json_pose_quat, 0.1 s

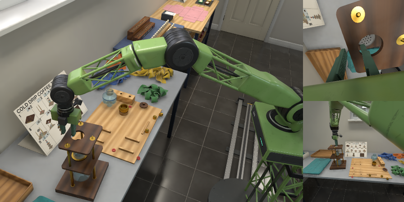R 1067 310 310, 0 0 -100, -100 7 0, 36. Base. Camera 693 1087 1189, 3 -78 -63, -99 -13 10
{"arm": {"position": [1.067, 0.310, 0.310], "rotation": [0.000, 0.680, -0.733, -0.001], "gripper": 0.036}, "base": [0.000, 0.000, 0.000]}

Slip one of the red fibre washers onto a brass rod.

{"arm": {"position": [1.065, 0.304, 0.350]}}
